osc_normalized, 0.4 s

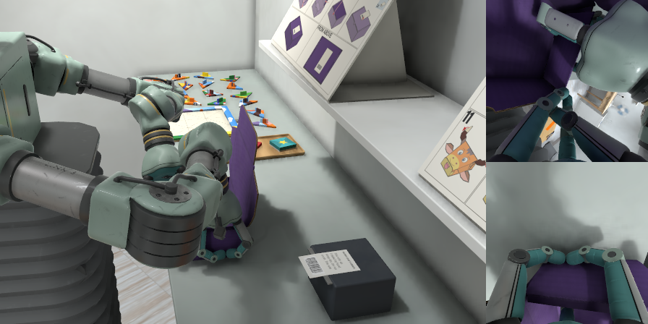R 468 -116 765, 14 -2 -99, -84 52 -13, 10, tips 0 -12 131, 9 3 129, -15 9 131. L 377 -101 845, 16 -69 -71, 77 -37 53, 21, tips 0 -34 130, 1 -4 150, -15 -8 155. Base. Camera 381 -949 1386, 13 89 -44, 99 -14 1

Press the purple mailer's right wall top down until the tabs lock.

[0.002, -0.002, -0.001, 0.000, 0.000, 0.000, 0.92, 0.000, 0.000, 0.000, 0.000, 0.000, 0.000, 0.000, 0.000, 0.000, 0.001, -0.025, 0.129, 0.000, 0.000, 0.000, 0.12, 0.000, 0.000, 0.000, 0.030, -0.022, -0.010, 0.000, 0.000, 0.000, 0.000, 0.000, 0.000]
